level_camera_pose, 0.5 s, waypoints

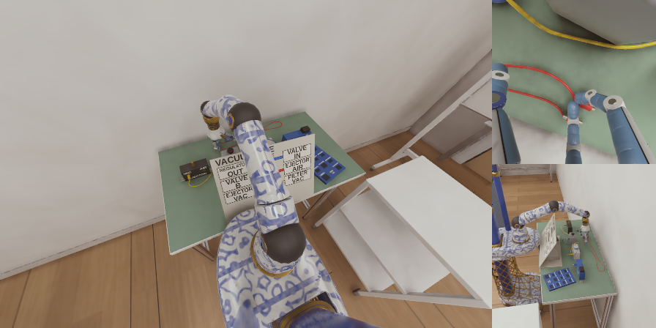R -148 699 637, 7 100 4, -96 8 -29, 65, tips 0 -103 135, 10 4 142, -7 3 141. Base. Head -22 54. Camera 718, 0 81 59, 100 0 0
R463675409507600504404508471065t500500500i500500500m500500500 B500500500 E500500

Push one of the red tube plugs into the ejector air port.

R463672409507600504404508471027t500541512i490495490m507497491 E503497
